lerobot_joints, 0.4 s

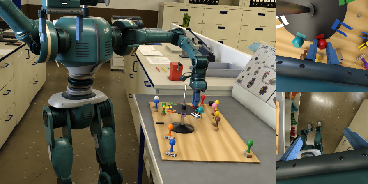R joints -21 135 48 96 -46 99 -143, 388 -269 480, 0 0 -100, 0 -100 0, 110. L joints 104 84 -120 109 86 -74 -96, 371 433 127, 1 0 -100, -86 51 -1, 23. Torso joints 480. Base. Camera 1334 -678 621, -75 58 -30, 60 80 5
{"right_j1.pos": -21.3, "right_j2.pos": 135.4, "right_j3.pos": 47.5, "right_j4.pos": 96.3, "right_j5.pos": -46.0, "right_j6.pos": 99.4, "right_j7.pos": -142.6, "right_grip.pos": 100, "left_j1.pos": 104.3, "left_j2.pos": 84.4, "left_j3.pos": -120.2, "left_j4.pos": 108.9, "left_j5.pos": 86.0, "left_j6.pos": -73.9, "left_j7.pos": -96.2, "left_grip.pos": 21, "t1.pos": 479.7, "forward.pos": 0.0, "left.pos": 0.0, "turn_left.pos": 0.0}

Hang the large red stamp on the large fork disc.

{"right_j1.pos": -21.3, "right_j2.pos": 135.4, "right_j3.pos": 47.5, "right_j4.pos": 96.3, "right_j5.pos": -46.0, "right_j6.pos": 99.4, "right_j7.pos": -142.6, "right_grip.pos": 100, "left_j1.pos": 104.3, "left_j2.pos": 84.5, "left_j3.pos": -120.2, "left_j4.pos": 108.8, "left_j5.pos": 86.0, "left_j6.pos": -73.9, "left_j7.pos": -96.4, "left_grip.pos": 37, "t1.pos": 479.7, "forward.pos": -0.1, "left.pos": 0.0, "turn_left.pos": 0.0}
